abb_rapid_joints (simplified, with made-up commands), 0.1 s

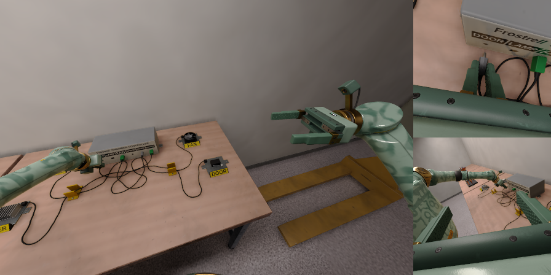R joints 34 51 -13 107 -70 86 -73, 410 -187 404, -2 100 -8, 99 1 -15, 110. L joints 41 63 -55 70 71 -50 -136, 525 555 49, 48 16 -86, 32 -95 1, 13. Torso joints 431. Base. Camera 122 3 615, 75 3 -67, 3 -100 0
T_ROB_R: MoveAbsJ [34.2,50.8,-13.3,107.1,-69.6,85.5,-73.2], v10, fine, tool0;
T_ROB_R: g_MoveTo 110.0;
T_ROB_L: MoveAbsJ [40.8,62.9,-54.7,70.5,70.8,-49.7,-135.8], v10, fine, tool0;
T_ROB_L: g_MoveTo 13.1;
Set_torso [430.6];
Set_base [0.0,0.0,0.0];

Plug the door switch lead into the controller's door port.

T_ROB_R: MoveAbsJ [34.3,50.8,-13.4,107.0,-69.7,85.6,-73.3], v10, fine, tool0;
T_ROB_L: MoveAbsJ [42.0,61.6,-54.8,68.1,71.3,-50.6,-137.4], v100, fine, tool0;
T_ROB_L: g_MoveTo 0.0;
